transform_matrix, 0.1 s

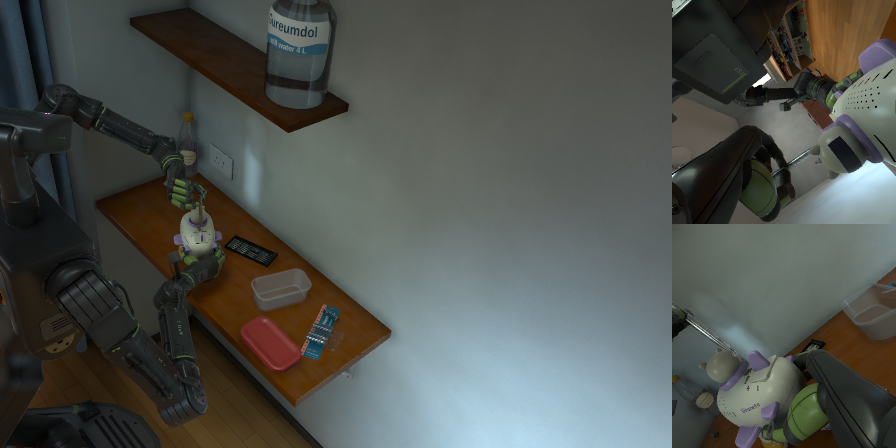R 463 20 81, 44 88 -20, 89 -45 -1, 73, tips 15 3 125, 21 93 125, 4 90 125, -12 85 121, -28 104 102. L 468 14 249, 36 -93 -7, 93 35 4, 0, tips 18 -37 106, 19 -54 107, 7 -46 62, -10 -43 55, -22 -42 51. Base. Camera -292 -1062 1271, 61 49 -62, 71 -70 14
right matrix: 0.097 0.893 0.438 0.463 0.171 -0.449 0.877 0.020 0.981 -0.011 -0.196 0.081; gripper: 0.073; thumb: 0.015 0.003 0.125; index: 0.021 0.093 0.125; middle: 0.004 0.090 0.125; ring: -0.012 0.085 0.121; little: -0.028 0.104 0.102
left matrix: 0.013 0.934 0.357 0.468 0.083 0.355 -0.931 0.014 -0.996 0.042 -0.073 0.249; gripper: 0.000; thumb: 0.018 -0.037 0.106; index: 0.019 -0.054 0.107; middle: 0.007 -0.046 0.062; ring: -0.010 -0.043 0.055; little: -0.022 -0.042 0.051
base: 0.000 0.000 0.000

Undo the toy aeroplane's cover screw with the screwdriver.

right matrix: 0.095 0.894 0.439 0.463 0.171 -0.449 0.877 0.020 0.981 -0.008 -0.196 0.081; gripper: 0.058; thumb: 0.019 0.058 0.112; index: 0.021 0.057 0.121; middle: 0.005 0.071 0.122; little: -0.028 0.105 0.101
left matrix: 0.035 0.936 0.351 0.470 0.153 0.342 -0.927 0.017 -0.988 0.087 -0.131 0.242; thumb: 0.019 -0.049 0.101; index: 0.023 -0.039 0.095; middle: 0.007 -0.045 0.062; ring: -0.010 -0.044 0.056
